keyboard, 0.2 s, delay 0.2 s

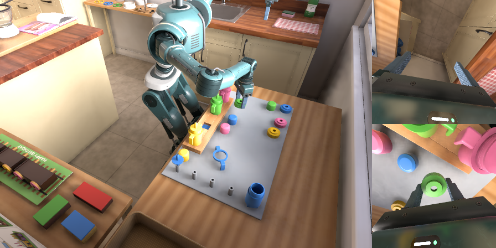R 278 708 933, 0 100 0, -22 0 98, 57. L 484 450 1458, 0 100 0, 32 0 95, 110. Base. Camera 791, 0 68 74, 100 0 0

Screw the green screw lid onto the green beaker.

R> a43 r33 s6 q9 x7
